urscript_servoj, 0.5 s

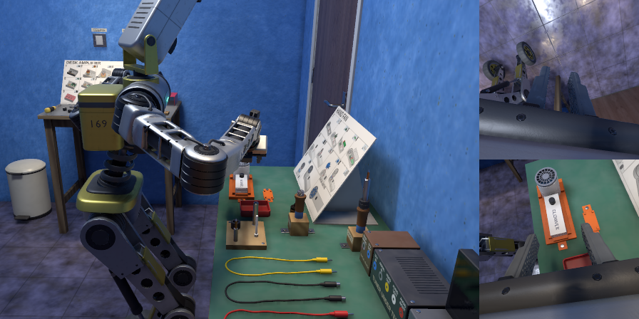R joints 74 58 -80 130 -86 46 -17, 350 -45 159, 9 74 -67, 99 -12 0, 60. L joints -63 9 103 113 -109 115 75, -118 534 113, 0 0 -100, 65 76 0, 27. Torso joints 378. Base. Camera 217 -1203 570, 9 94 -33, 100 -9 2
servoj([1.2906, 1.0122, -1.3905, 2.2676, -1.5008, 0.8030, -0.3013]) # right
rq_move(117) # right
servoj([-1.1058, 0.1548, 1.8005, 1.9790, -1.9019, 2.0099, 1.3043]) # left
rq_move(193) # left
set_torso([0.378])
set_base([0.000, 0.000, 0.0000])

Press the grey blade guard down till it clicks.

servoj([1.2495, 1.1651, -1.3468, 2.2676, -1.3389, 0.8265, -0.5143]) # right
servoj([-1.1055, 0.1547, 1.7996, 1.9794, -1.9030, 2.0092, 1.3045]) # left
set_base([0.000, 0.000, -0.0001])
